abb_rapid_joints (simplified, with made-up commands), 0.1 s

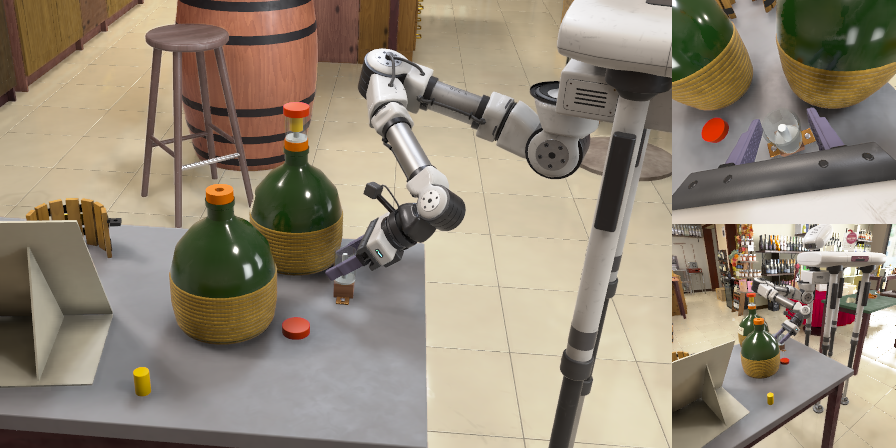R joints 0 106 -102 137 -129 103 128, 543 330 62, 77 14 -62, 18 -98 1, 63. Torso joints 531. Base. Camera 20 1502 819, 37 -81 -47, -91 -42 2
MoveAbsJ [-0.4,105.9,-102.5,137.2,-128.8,102.5,127.8], v10, fine, tool0;
g_MoveTo 62.6;
Set_torso [531.1];
Set_base [0.0,0.0,0.0];

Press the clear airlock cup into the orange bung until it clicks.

g_MoveTo 34.9;
Set_base [-0.1,0.0,0.0];
